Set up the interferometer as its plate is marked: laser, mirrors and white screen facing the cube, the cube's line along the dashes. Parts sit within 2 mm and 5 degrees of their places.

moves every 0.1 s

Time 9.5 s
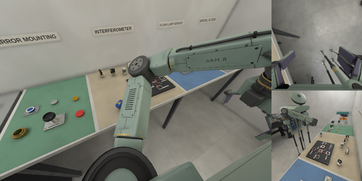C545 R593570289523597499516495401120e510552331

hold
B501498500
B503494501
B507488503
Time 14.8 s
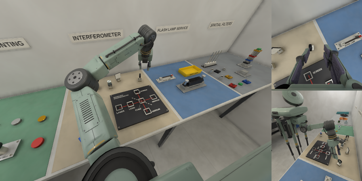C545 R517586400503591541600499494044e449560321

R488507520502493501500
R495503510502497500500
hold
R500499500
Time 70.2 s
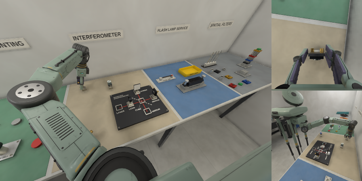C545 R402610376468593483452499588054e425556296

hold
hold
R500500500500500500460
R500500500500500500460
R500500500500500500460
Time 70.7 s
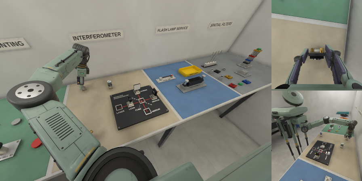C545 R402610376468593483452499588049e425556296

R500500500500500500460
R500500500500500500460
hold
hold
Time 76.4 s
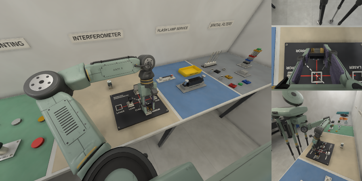C545 R521607324512593465406499465041e433553305

hold
hold
hold
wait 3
R500492500
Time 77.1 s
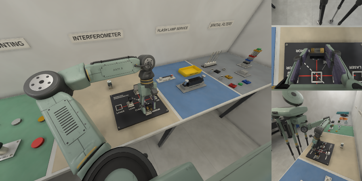C545 R521607324512593465406499465052e433553305

R500482500
R499470500e502485495
R498462499e503481493
R489461494500504500500e499485490
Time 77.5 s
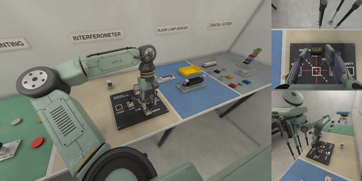C545 R520595324512593466406499465052e433547303

R478468489500509500500e492493486
R466483483499514500500e483504482
R459497478499517500500e478513479
R456505477499518500500e476518477
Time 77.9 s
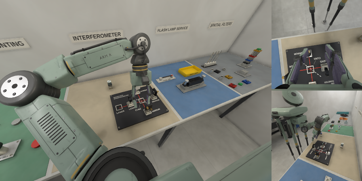C545 R507586317506593464401499483052e427548295

R455506477500518500500e477510469
R455505477500518501500e479500462
R456505477499518501500e483491456
R456505478499519501500e485487451
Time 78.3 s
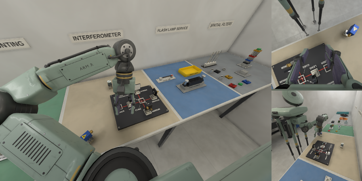C545 R488588307496593464400499509052e417549279

R455505477499519501500e487489449
R455505477500518501500e491488445
R456505478500518500500e496486442
R455505477499518501500e498491443
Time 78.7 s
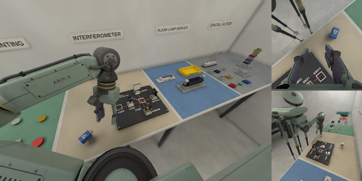C545 R469591298486593466407499536052e413544255

R456505477499518501500e500496444
R460505480500517501500e504496446
R465503483500515501500e508494452
R474502487500511501500e509493463
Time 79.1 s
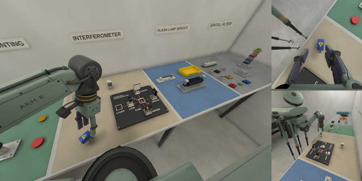C545 R451593289478593470418499558052e415542232

R482502491500507500500e506499476
R491501495500504500500
hold
R500500500
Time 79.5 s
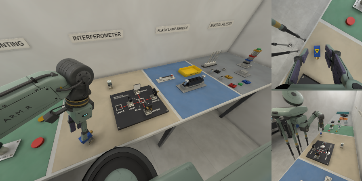C545 R447593286476593472423499563052e416543225

hold
hold
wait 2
R500509501
R499519501500499500488
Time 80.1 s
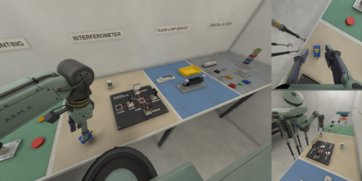C545 R447595286476593472423499563052e416543226

R499526500500498500500
R499528500500498500500
R499524500e497507502
R500517501
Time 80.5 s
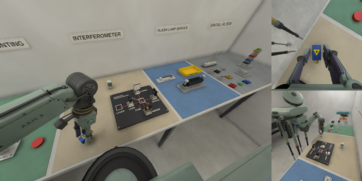C545 R446606286477593471421499561040e414547227

R500508500
hold
hold
hold
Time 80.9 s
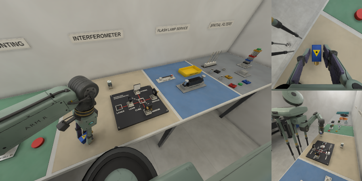C545 R446608286476593471421499561040e413548227

R500500500500499500460
hold
R500500500500500500500
hold
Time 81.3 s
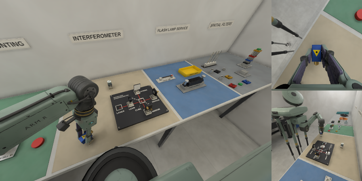C545 R446608286477593471421499561026e413548227

hold
hold
hold
hold
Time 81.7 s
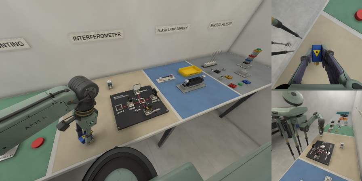C545 R446608286477593471421499561026e413548227

hold
hold
R500491500
R500480501500501500500
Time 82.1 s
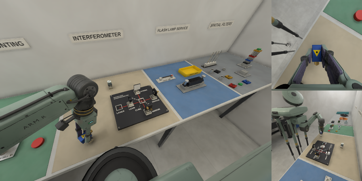C545 R446605286477593471421499561025e414548226

R502467503500505500500
R506461508500509500500
R515470523500512500500e503481530
R525484538499513500500e502478551
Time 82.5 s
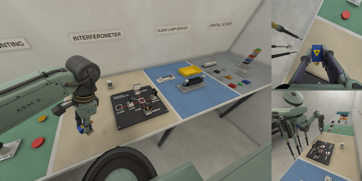C545 R451592293473593475430499572025e415542232

R530495545499513500500e505480562
R531499546500513500500e507485562
R530500545501513500500e510489558
R531500546501512500500e514492557
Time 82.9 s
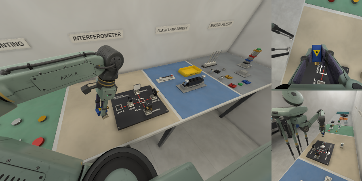C545 R464591313468593480445500584025e418534258

R531501546501512500500e517495554
R530502545501513500500e518498551
R523509535501512500500e514503540
R516518526501510500500e509508530
